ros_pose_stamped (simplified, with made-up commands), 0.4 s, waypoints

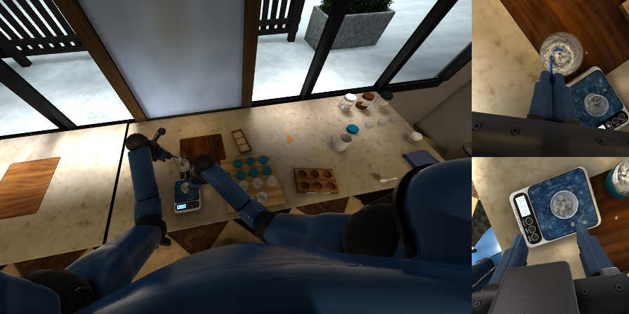R 460 139 159, 7 41 -91, 98 -17 0, 66. L 619 234 205, 33 -20 -92, -71 -70 -10, 6. Base. Head -10 57. Camera 98 -12 922, 53 -10 -84, -18 -98 0
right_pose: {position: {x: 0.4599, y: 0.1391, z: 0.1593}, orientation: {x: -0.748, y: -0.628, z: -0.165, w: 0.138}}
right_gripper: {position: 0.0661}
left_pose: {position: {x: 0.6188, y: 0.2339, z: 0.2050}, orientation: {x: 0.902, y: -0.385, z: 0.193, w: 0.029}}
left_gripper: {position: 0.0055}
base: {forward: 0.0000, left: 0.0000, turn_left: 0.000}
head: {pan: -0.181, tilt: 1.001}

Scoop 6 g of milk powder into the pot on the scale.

right_pose: {position: {x: 0.4600, y: 0.1389, z: 0.1592}, orientation: {x: -0.748, y: -0.628, z: -0.165, w: 0.138}}
left_pose: {position: {x: 0.6161, y: 0.2348, z: 0.2421}, orientation: {x: 0.900, y: -0.383, z: 0.204, w: 0.034}}
left_gripper: {position: 0.0000}
base: {forward: 0.0000, left: -0.0001, turn_left: 0.000}
head: {pan: -0.181, tilt: 1.000}
